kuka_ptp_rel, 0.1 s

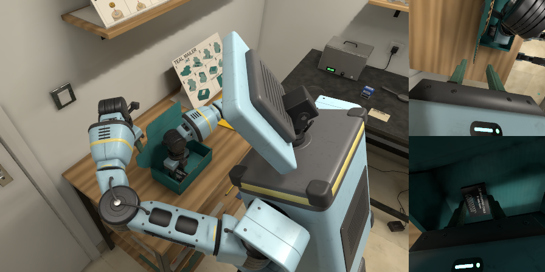R joints 108 5 -102 75 86 -77 70, 515 18 822, 0 -1 -100, 1 -100 1, 49. L joints 120 28 -79 74 99 -95 -42, 593 146 1059, 0 -21 -98, -100 -1 0, 45. Torso joints 421. Base. Camera 1 549 1802, 40 -57 -72, -81 -58 1

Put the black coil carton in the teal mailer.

R: GRIP(63.7)
